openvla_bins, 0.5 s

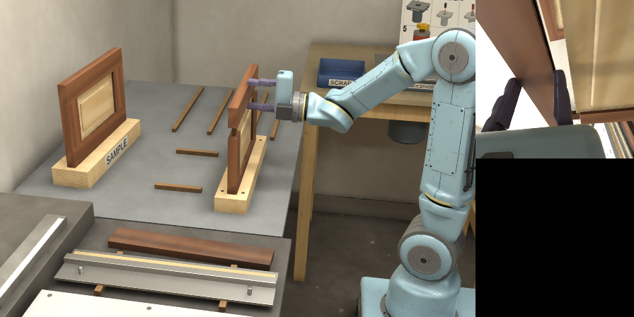R 33 -124 1356, -99 -10 14, -3 89 45, 44. Base. Camera 1503, 2 -90 -44

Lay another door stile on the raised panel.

128 134 132 128 128 128 123 128 128 128
